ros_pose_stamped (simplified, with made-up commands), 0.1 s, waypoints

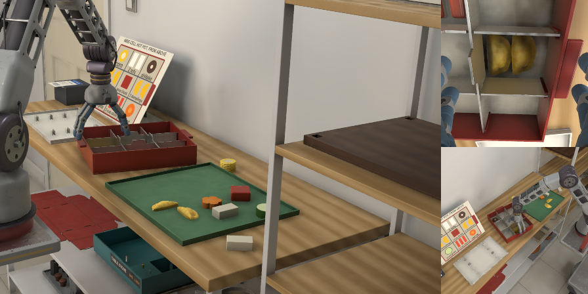R 728 364 83, 1 0 -100, -98 18 -1, 126, tips 18 -71 147, 18 72 146, -18 72 146, -18 -72 147. Base. Camera -50 -1326 657, 55 77 -31, 82 -57 4
pose: {position: {x: 0.7285, y: 0.3641, z: 0.0834}, orientation: {x: -0.640, y: 0.768, z: -0.002, w: 0.002}}
gripper: {position: 0.1261}
thumb: {thumb_x: 0.0185, thumb_y: -0.0713, thumb_z: 0.1468}
index: {index_x: 0.0184, index_y: 0.0722, index_z: 0.1465}
middle: {middle_x: -0.0184, middle_y: 0.0723, middle_z: 0.1464}
ring: {ring_x: -0.0184, ring_y: -0.0725, ring_z: 0.1468}
base: {forward: 0.0000, left: 0.0000, turn_left: 0.000}

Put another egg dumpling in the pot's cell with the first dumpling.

pose: {position: {x: 0.7155, y: 0.3660, z: 0.0898}, orientation: {x: -0.638, y: 0.769, z: 0.037, w: -0.028}}
thumb: {thumb_x: 0.0185, thumb_y: -0.0731, thumb_z: 0.1466}
index: {index_x: 0.0184, index_y: 0.0736, index_z: 0.1466}
middle: {middle_x: -0.0184, middle_y: 0.0738, middle_z: 0.1466}
ring: {ring_x: -0.0184, ring_y: -0.0738, ring_z: 0.1470}
base: {forward: 0.0000, left: 0.0006, turn_left: 0.000}
